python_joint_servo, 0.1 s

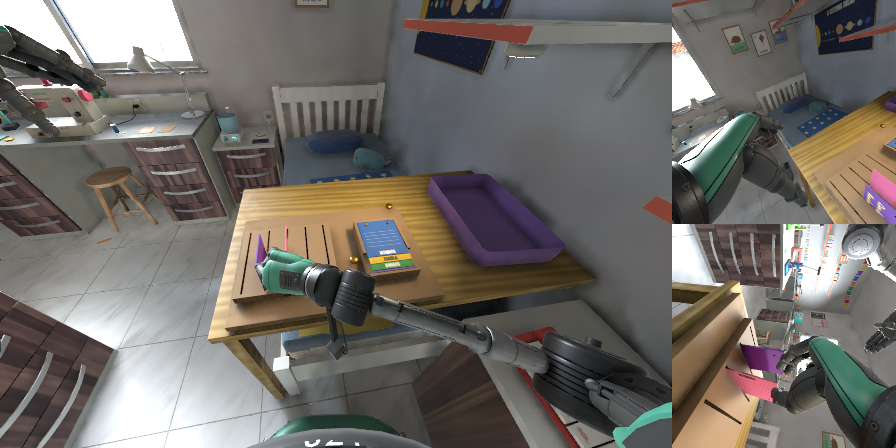R joints 34 30 -67 124 8 -44 -26, 403 103 149, 81 17 -56, -12 99 12, 27, tips 15 25 124, 24 67 125, 6 67 125, -10 40 66, -22 39 60. L joints 51 45 16 98 68 -100 10, 491 387 456, 25 -42 -87, -95 6 -30, 96, tips 15 12 123, 21 -106 124, 4 -106 125, -13 -107 122, -28 -104 102. Torso joints 333. Base. Head -2 41. Camera 104 -2 555, 73 -2 -69, -3 -100 0
right.servo_j([0.589, 0.519, -1.163, 2.161, 0.137, -0.772, -0.462])
right.gripper.move(0.027)
right.move_thumb(0.015, 0.025, 0.124)
right.move_index(0.024, 0.067, 0.125)
right.move_middle(0.006, 0.067, 0.125)
right.move_ring(-0.010, 0.040, 0.066)
right.move_little(-0.022, 0.039, 0.060)
left.servo_j([0.883, 0.787, 0.284, 1.707, 1.191, -1.752, 0.181])
left.gripper.move(0.096)
left.move_thumb(0.015, 0.012, 0.123)
left.move_index(0.021, -0.106, 0.124)
left.move_middle(0.004, -0.106, 0.125)
left.move_ring(-0.013, -0.107, 0.122)
left.move_little(-0.028, -0.104, 0.102)
torso.move(0.333)
base.move(0.000, 0.000, 0.000)
head.move(-0.030, 0.711)

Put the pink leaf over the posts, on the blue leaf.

right.servo_j([0.596, 0.499, -1.165, 2.080, 0.136, -0.703, -0.470])
right.gripper.move(0.020)
right.move_thumb(0.015, 0.028, 0.124)
right.move_index(0.024, 0.062, 0.125)
right.move_middle(0.006, 0.062, 0.125)
right.move_little(-0.021, 0.039, 0.060)
